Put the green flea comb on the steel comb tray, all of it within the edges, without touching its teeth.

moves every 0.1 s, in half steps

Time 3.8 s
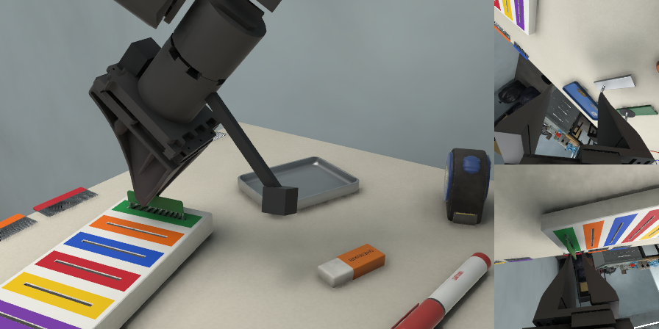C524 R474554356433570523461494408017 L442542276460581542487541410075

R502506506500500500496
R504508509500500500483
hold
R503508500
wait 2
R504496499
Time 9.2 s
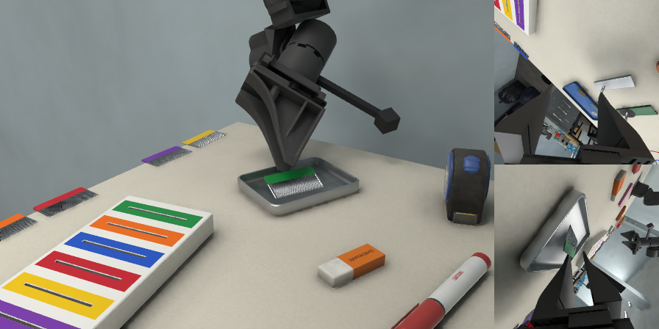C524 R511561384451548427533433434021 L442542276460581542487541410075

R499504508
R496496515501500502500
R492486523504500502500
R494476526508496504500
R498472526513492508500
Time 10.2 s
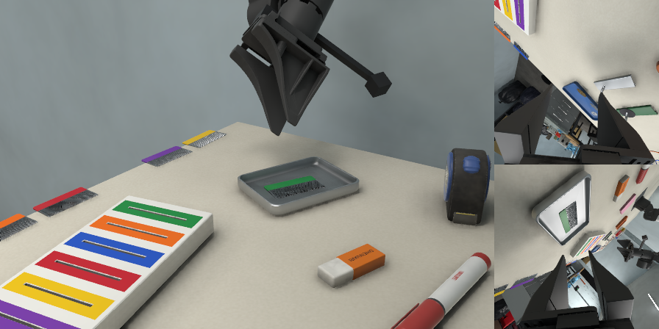C524 R510550392453557433548453426045 L442542276460581542487541410075

R508442521531484517500
R506448515528486515505
R506458513524488513500
R505468511517492510500
hold
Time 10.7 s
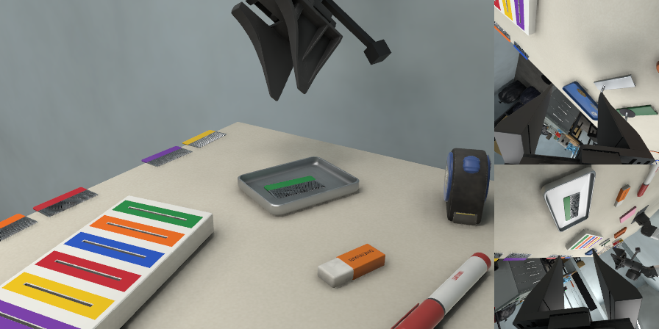C524 R512541395453563438558470424050 L442542276460581542487541410075

hold
hold
hold
hold
hold
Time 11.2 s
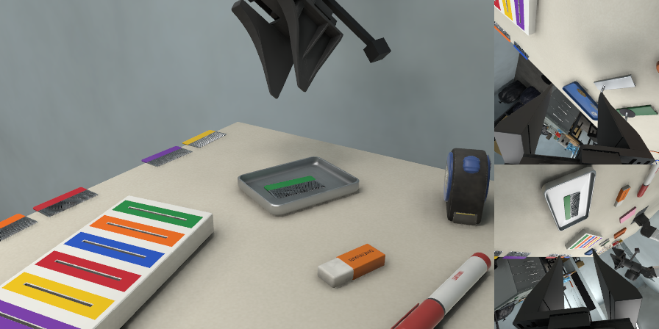C524 R511541395453563438559471425050 L442542276460581542487541410075

hold
hold
hold
hold
hold
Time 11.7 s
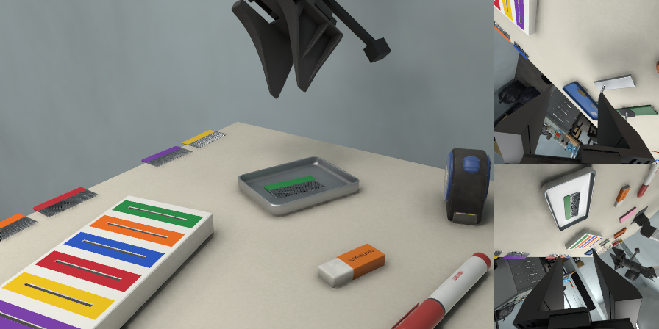C524 R511541395453563438559471425050 L442542276460581542487541410075

done
